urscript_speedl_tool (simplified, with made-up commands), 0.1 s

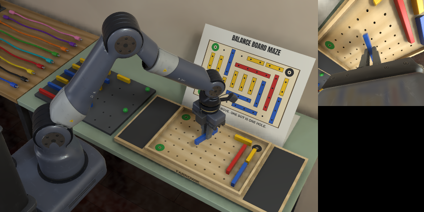R 141 1030 963, -1 100 0, 61 1 -79, 11. Base. Camera 1130, -1 68 73, 100 2 0

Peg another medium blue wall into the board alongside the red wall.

speedl(in_tool([0.002, 0.201, 0.008, 0.01, 0.00, -0.64]), a=5)
rq_move(255)
set_base([0.000, 0.000, 0.00])
